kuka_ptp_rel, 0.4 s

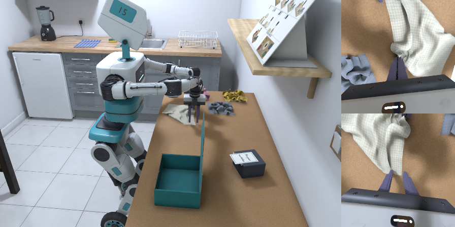R joints 95 -1 -105 76 99 -76 -20, 455 58 831, 0 0 -100, 100 7 0, 36. L joints 56 47 -57 108 71 -103 -31, 438 238 825, 0 0 -100, -99 -12 0, 2. Torso joints 312. Base. Camera 515 -1454 1673, -12 88 -47, 99 14 0

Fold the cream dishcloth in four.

R: PTP_REL {A1 -1.08, A2 -0.37, A3 -1.09, A4 -0.85, A5 -0.44, A6 1.13, A7 -5.69}
R: GRIP(32.8)
L: GRIP(0.0)
